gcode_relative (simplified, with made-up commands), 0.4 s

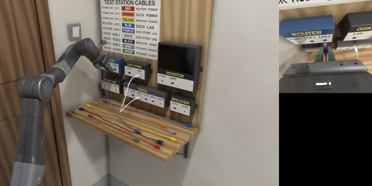R 724 189 1039, 72 1 -69, 1 -100 1, 14. Base. Camera -201 -777 1426, 72 58 -37, 63 -78 0

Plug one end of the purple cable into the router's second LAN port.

G91 G1 X4.0 Y-0.8 Z0.9 A0.1 B0.8 C0.0 S0.0
